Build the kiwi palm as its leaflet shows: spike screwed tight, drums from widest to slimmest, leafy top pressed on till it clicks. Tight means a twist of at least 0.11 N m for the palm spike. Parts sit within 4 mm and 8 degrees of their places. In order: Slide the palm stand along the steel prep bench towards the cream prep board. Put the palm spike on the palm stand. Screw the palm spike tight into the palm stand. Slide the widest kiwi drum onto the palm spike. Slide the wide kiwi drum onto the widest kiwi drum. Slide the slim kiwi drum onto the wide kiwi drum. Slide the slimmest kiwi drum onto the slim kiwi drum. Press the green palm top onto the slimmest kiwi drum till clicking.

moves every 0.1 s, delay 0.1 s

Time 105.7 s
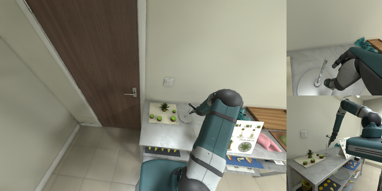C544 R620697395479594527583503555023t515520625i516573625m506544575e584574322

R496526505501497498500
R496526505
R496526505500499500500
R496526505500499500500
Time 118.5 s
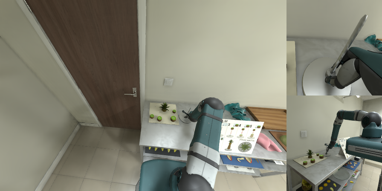C544 R617722400480593529581499559011t516527624i515563625m507543569e587596331

R500501497514511505500
R500501497514511505500m500500497
R500502497515510505500
R501502497515510505500
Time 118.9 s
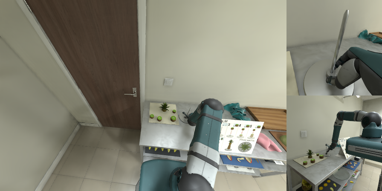C544 R616722400480585549589495545010t513529624i515563625m507544566e587598332

R501503496515510506500i507466483m500501498
R501503496515509506500
R501503496515509506500
R502504496516508507500t510533486
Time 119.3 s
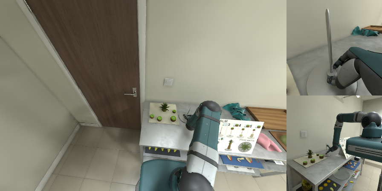C544 R616722400481571568595495532010t511530623i515564626m507544563e588604333

R502504496516508507500
R502504497515507506500
R502503497511505505500
hold
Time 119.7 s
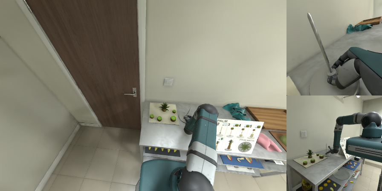C544 R616722400482553583598499521010t510530623i516565626m507545563e588611334

R503502498t512531487
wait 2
Rt507517495i503480493
Rt499500500i500499500
Rt500498500i500502500
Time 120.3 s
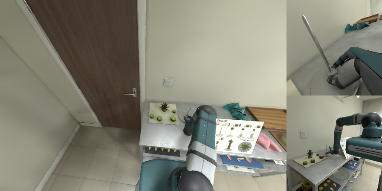C544 R615723400483548586598500519010t510531623i516566626m507545563e588613334

Rt500496500i500503500
Rt501491500i500507499m500499503
Rt503491501m500500506
Rt504491501i499503499m499499507
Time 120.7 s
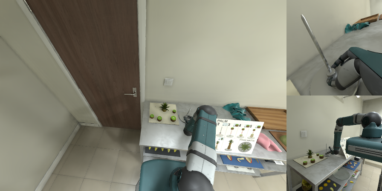C544 R616723400483548586598500519016t511526623i516571626m507544564e589613333

Rt503496501m499500506
R501499500496498498500t502500500i500499500m500500505
R501498501489495495500t501502500
R500496503481491491500m500500502
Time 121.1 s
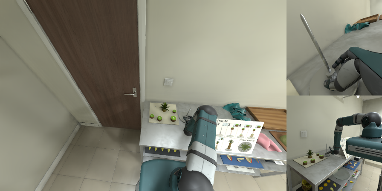C544 R616723399483550585598500520025t515519624i515574625m506544572e589613333

R500495504476488489500
R500495505473484488500
R500496505472482489500
R500497505473481490500
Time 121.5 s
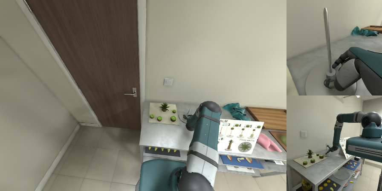C544 R616722400481576562593494536023t515520624i516573625m506543574e588602332

R500497505476481492500
R500497504482485494500
hold
hold
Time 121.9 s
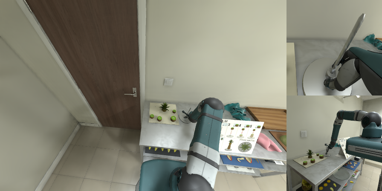C544 R616722401480594528580499560023t516520624i516573625m506543574e587596331

hold
R500500500500500500500t500504500i500496500
hold
Ri499495500
Rt499503500i499496500
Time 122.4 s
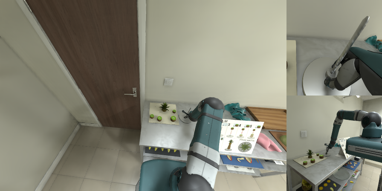C544 R616722401480595526579500561019t516523624i516571625m506543574e586595331

Rt500503500i500495500
Rt499503500i500495500
Rt500499500i501495500
Rt500505499i501494498
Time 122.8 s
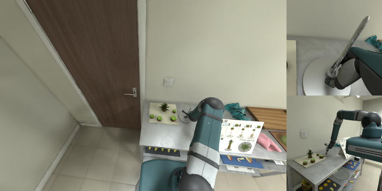C544 R616722401480594526579500561014t515525624i515566626m506543574e586595331

Rt502519495i503481494m500500498
Rt503532488i505471487m500500497
Rt504535486i506468485m500500497
R500500499503503501500i506467484m500500497
R500500498507506503500t503534486m500500497
R500500498511509504500m500500497
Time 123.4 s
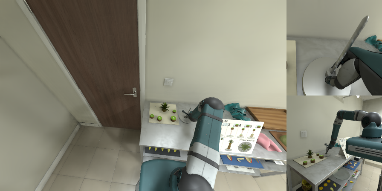C544 R616722400480594527579499561011t516528624i515563625m506544571e587595331

R500501497513511504500m500500497
R500501497514511505500
R500501497514511505500m500500497
R501502497515510505500
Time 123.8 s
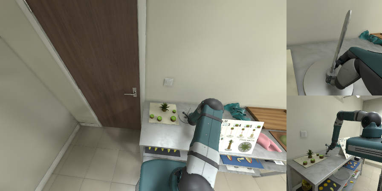C544 R616722400480588544587496549010t514528624i516563625m506544567e587598332

R501502496515510505500t507533486m500500497
R501503496515510506500
R501503497516509506500
R501503497516509506500m500501499
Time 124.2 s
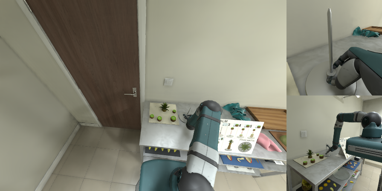C544 R616722400481575563593495535010t512529623i516564625m506544564e588603332

R501503497516508507500
R502503497515507507500t510531487
R502503497513506506500
R502503497508504503500
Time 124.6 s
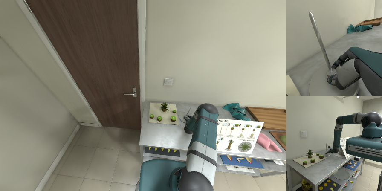C544 R616722400482557580597498523010t511530623i517565626m506545563e588610333

hold
R503501498
Rt512530488i505465483
Rt509523492i503472489
Rt503508498i500490497
Rt499499500i499501500
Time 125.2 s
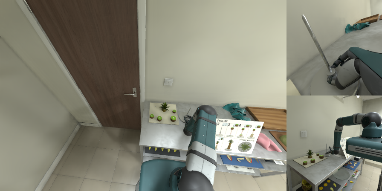C544 R615723400483549586598500519010t512530623i519566626m506545563e589613334

Rt499497500i499503500
Rt500495500i500504500
Rt502485501i499514499m500499505
Rt504483501i499512499m500499506
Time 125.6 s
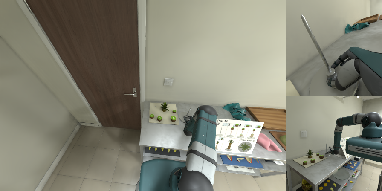C544 R616723399483549586598500519015t511527623i517569626m506545563e589613333

Rt503490501i499507499m500500507
Rt502498501i499501500m500500506
Rm500500505
Rt500502500
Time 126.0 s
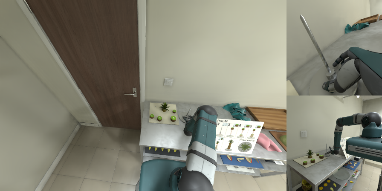C544 R616723399484549586598500519034t515513625i516580626m506544572e589613333

Rm500500502
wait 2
R500491498
R500481496
R501470494500501500500
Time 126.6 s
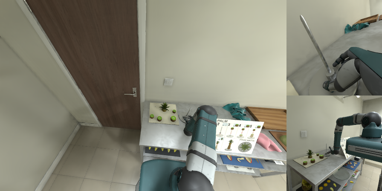C544 R616722399484549586598500519032t515515624i515580626m506544574e589612333

R501466493
R501469494
R500476495500501500500
R500487498
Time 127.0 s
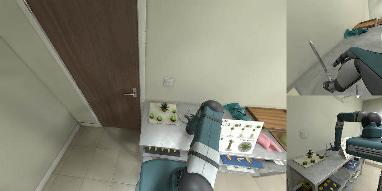C544 R617709396485549586598500518032t515514624i515580626m506544574e589600331

R500495500
hold
hold
Rt500499500i500501500m500500501
Rt500493501i501508501m499501512
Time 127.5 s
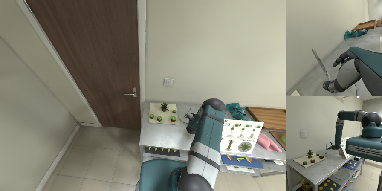C544 R617706396485549586598500517032t515514624i515580626m506544574e589596330

Rt500484501i504514501m498509532
Rt500478499i507521499m499537546
Rt501481498i506518498m501559536
Ri505511498m502545516
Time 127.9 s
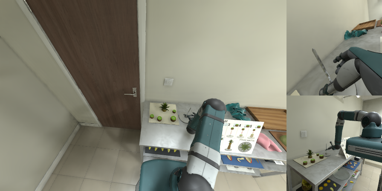C544 R617706396485549586598500517072t515495625i521599626m504566618e589596330

Rm502528501
hold
hold
Rm500502500
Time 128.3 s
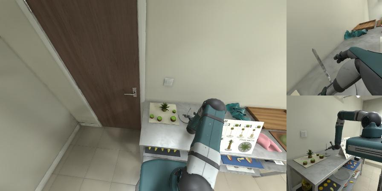C544 R617706396485549586598500517096t516488623i524606624m507605625e589596330

hold
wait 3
R500489498
R500476495
R496465490498499499500
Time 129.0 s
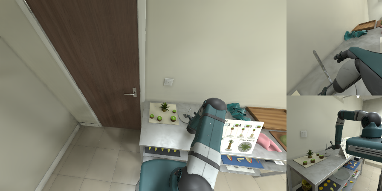C544 R617703395485549586599500517096t516488623i524606624m507607625e589595330

R489463487495498498500t499510501i500492501m500494500
R479477486490494497500i500486501m500488500
R471495488487491496500t500508501i500492501m500488500
R467507489486490496500t500506500i500495500m500495500
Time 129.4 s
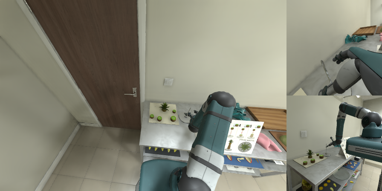C544 R613692390484555582598498521088t515496624i524597625m507600625e585580325

R467510490486489495500t500503500i500499500
R468509491486488495500t500510501i499494500m500496500
R470506492486488495500t500502500i500499500m500499500
R473500493487488496500t500499500m500498500
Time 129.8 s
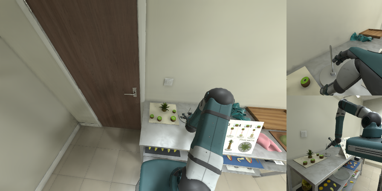C544 R598696384476573564593497538072t515504625i524591625m507593625e580574325

R476494494488489496500
R482491496490491497500
R487492497492493498500
R493495499
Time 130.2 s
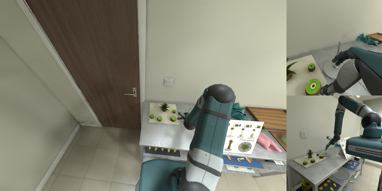C544 R590694381472583548586499551075t515502624i524592625m507592625e574567322

R497498500498498499500
hold
R500500501500500500500
R500501501
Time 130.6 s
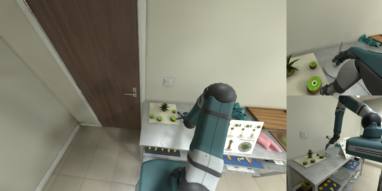C544 R589694381472585545585500553075t515502624i524592625m507592625e573565321

R497509504500499500500
R494519507500498500500
R491531511500497500500
R489536514500497500500
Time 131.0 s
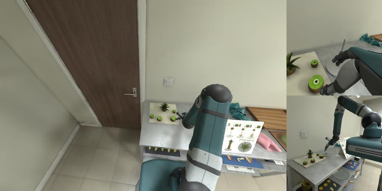C544 R587699383471585544584500555075t515502624i524592625m507592625e573568323

R490535513500497500500
R491529511501498500500
R492526510501498500500
R493524510500498500500
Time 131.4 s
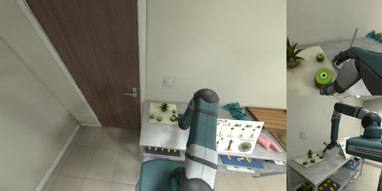C544 R583712388469585543581500558075t515502624i524592625m507592625e572581332

R493522510500498500500
R494519509500498500500
R496512505
R499504501
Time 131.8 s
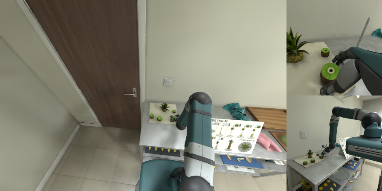C544 R580720392468585542580500560075t515502624i524592625m507592625e571591336

hold
hold
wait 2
Rt500505500i500495500m500495500
hold
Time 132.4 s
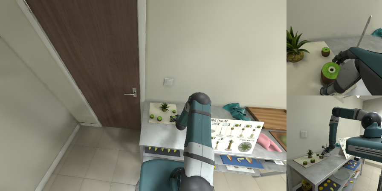C544 R580721392468585542580500560075t515502624i524592625m507592625e571592337

Ri500495500m500495500
Rt500504500i500495500m500495500
Rt500504500i500495500m500495500
Rt500504500i500495500m500495500
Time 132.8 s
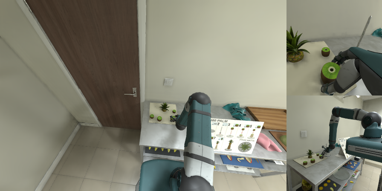C544 R580721392468585542580500560064t515507624i524585625m506586625e571592337

Rt500504500i500495500m500495500
Rt500504500i500495500m500495500
Rt500504500i500495500m500495500
Rt500501500i500499500m500499500
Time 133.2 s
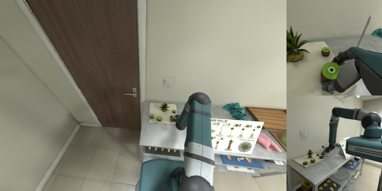C544 R580721392468585542580500560054t515511624i524580625m506580625e571592337

Rt500506500i499498500m500498500
Rt501511499i499496499m500497499
Rt501513499m500495499
Rt501513498i500493499m500494498
Rm500493499
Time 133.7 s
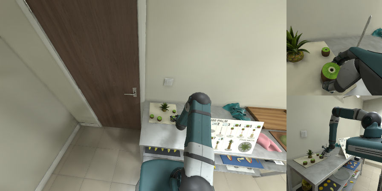C544 R580722392468585542580500560050t515513624i524579625m506578625e571592337

Rt500512499
hold
R500494500
R500484500
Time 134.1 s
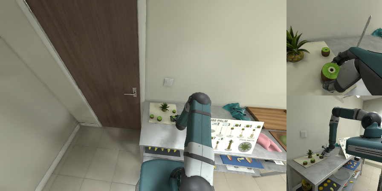C544 R580722392468585542580500560049t515514624i524578625m507577625e571592337

R501475500
R503471500
R507467501500501500500
R512463503500502500500
